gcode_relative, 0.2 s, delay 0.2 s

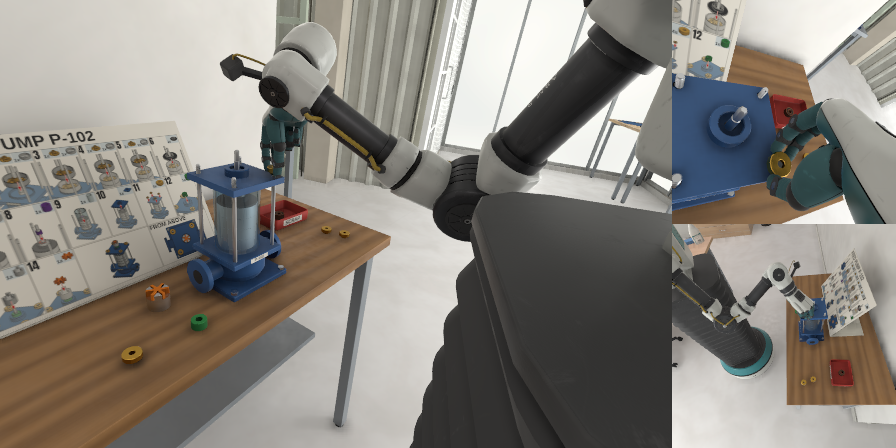R 451 -421 235, 2 1 -100, 55 -84 0, 20, tips 13 27 124, 24 62 125, 6 62 125, -10 42 56, -22 42 51. Base. Camera 211 210 435, 16 -90 -42, -97 -22 10

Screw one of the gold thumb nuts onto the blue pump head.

G91 G1 X11.3 Y-5.1 Z0.0 A0.0 B0.0 C0.0 S37.3
M100 (thumb) 0.8 -7.8 -0.6
M100 (index) 0.1 9.2 0.1
M100 (middle) 0.0 9.1 0.0
M100 (ring) 0.2 -1.2 2.1
